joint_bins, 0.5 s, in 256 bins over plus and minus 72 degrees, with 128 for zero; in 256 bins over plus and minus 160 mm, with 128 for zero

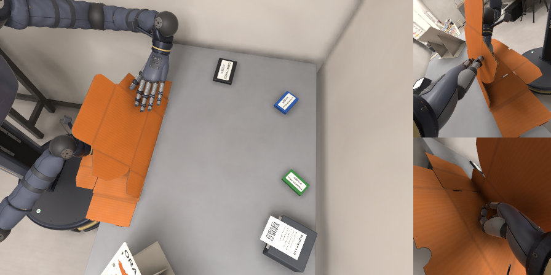R joints 12 17 -52 118 0 -63 26, 424 46 793, 22 16 -96, 79 55 27, 0, tips 33 78 94, 29 109 121, 5 40 64, -10 37 59, -22 37 54. L joints 42 40 -27 89 93 -101 -61, 490 230 907, -10 -5 -99, 10 99 -6, 31, tips 59 -102 75, 27 -143 97, 4 -153 102, -18 -145 97, -40 -123 85. Torso joints 668. Base. Camera 762 -294 1732, -5 41 -91, 98 18 2

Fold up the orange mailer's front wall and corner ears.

128 128 128 128 128 128 128 0 128 128 128 128 128 128 128 128 128 128 128 128 128 128 128 138 118 128 101 122 136 113 80 126 127 128 128 128 128 128 128 128 128 128 128 128 128 128 128 128 128 128
